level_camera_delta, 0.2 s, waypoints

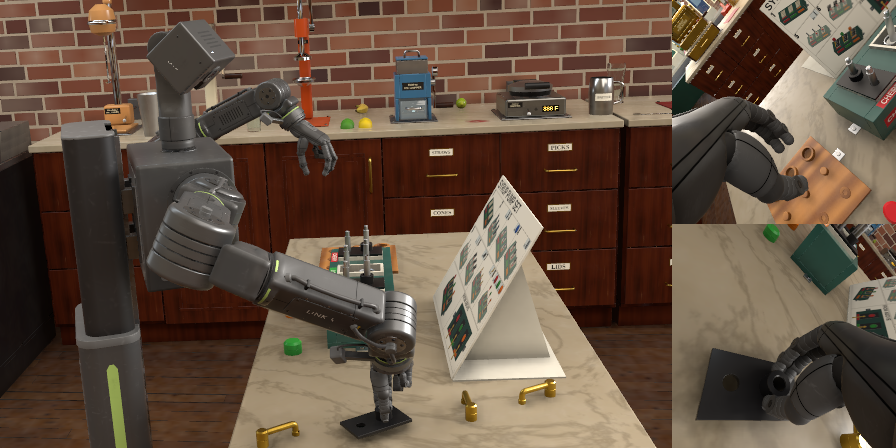R 43 618 1255, 0 100 0, 0 0 100, 20, tips 12 21 104, 19 55 105, 5 53 105, -8 35 48, -18 34 43. L -65 396 2036, 0 100 0, -96 0 27, 33, tips 12 -17 105, 20 -62 105, 5 -62 105, -8 -34 55, -18 -33 50. Base. Camera 1448, -1 25 97, 100 5 0

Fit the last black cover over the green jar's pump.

R499462533499504501485t500510498i499495499m500495498r499501499l500501500 L500500500500500500499t500500500r500500499l501500499
